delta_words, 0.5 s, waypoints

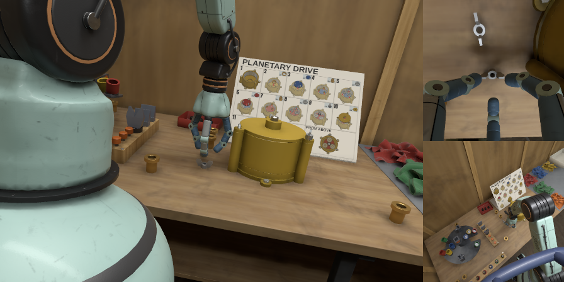R 22 285 705, 0 100 0, 76 0 -65, 38, tips 0 -28 147, 23 13 146, -23 13 146. Base. Camera 342, 4 35 94, 99 -12 0

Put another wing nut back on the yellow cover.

R left 1 down 42 ccw 2 close 11t500507500i495497500m505497500 B500500500
